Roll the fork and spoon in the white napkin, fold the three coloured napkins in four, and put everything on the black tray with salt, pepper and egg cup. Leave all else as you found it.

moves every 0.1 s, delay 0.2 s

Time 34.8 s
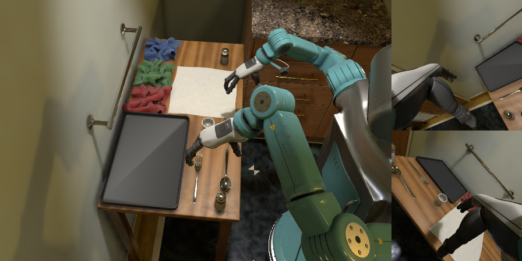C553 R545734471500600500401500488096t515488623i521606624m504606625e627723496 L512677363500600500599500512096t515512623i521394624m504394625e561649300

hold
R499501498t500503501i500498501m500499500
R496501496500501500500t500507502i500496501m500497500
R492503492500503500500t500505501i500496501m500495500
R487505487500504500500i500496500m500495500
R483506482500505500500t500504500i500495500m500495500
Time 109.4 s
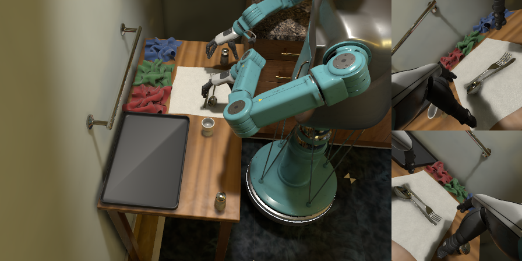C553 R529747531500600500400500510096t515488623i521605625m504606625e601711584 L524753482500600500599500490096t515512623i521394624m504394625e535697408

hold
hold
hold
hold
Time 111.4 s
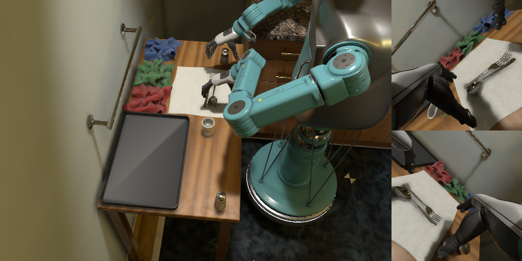C553 R529747531500600500400500510096t515488623i521605625m504606625e601711584 L524753482500600500599500490096t515512623i521394624m504394625e535697408

hold
hold
hold
hold
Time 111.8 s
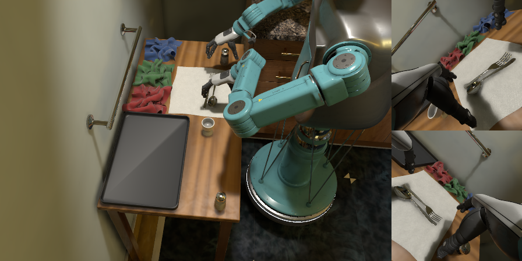C553 R529747531500600500400500510096t515488623i521605625m504606625e601711584 L524753482500600500599500490096t515512623i521394624m504394625e535697408

hold
hold
hold
hold
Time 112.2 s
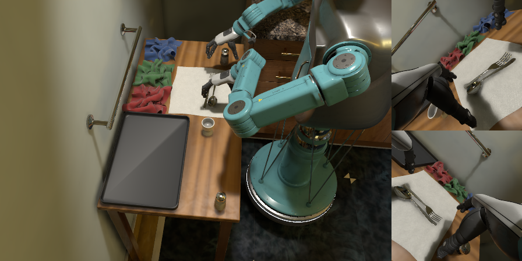C553 R529747531500600500400500510096t515488623i521605625m504606625e601711584 L524753482500600500599500490096t515512623i521394624m504394625e535697408

hold
hold
hold
hold
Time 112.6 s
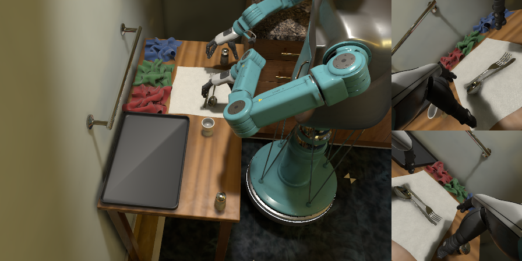C553 R529747531500600500400500510096t515488623i521605625m504606625e601711584 L524753482500600500599500490096t515512623i521394624m504394625e535697408

hold
hold
hold
hold
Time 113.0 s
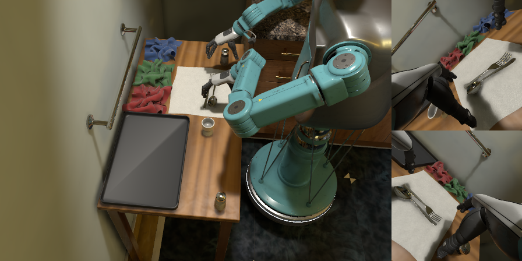C553 R529747531500600500400500510096t515488623i521605625m504606625e601711584 L524753482500600500599500490096t515512623i521394624m504394625e535697408

hold
hold
hold
hold
